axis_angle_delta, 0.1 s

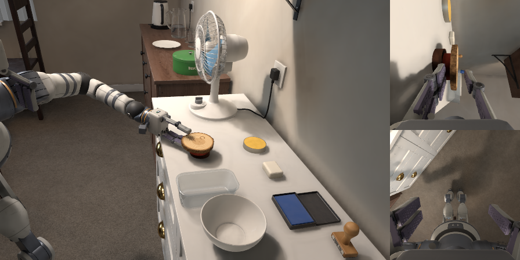R 343 4 1091, 0 0 -100, 0 -100 0, 120. L 445 489 850, 100 -5 -7, 7 0 100, 37. Camera 889 -194 1371, -44 73 -52, 84 54 5

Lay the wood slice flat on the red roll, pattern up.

right position: 0.0 0.0 0.0
left position: 0.0 -0.1 0.0; rotation: -0.13 -0.96 0.25 0.2; gripper: 3.7
